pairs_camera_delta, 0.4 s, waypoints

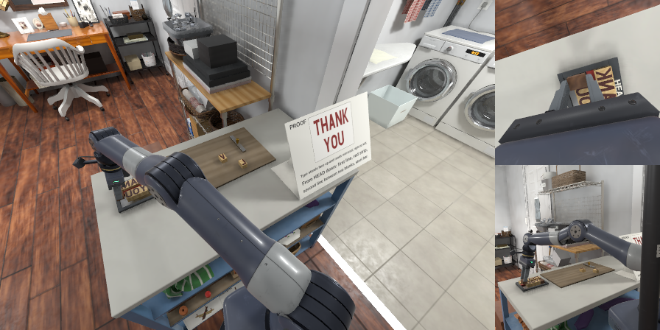R -465 96 758, -23 75 61, -53 -63 57, 35. Base. Head -12 47. Camera 687, 0 -68 -73

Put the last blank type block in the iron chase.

position x=+0 y=+3 z=+5 rotation rx=+0.0 ry=+0.0 rz=+0.2 grip=-35 | base forward=+0 left=+0 turn_left=+0.0 | head pan=+0.1 tilt=+0.0
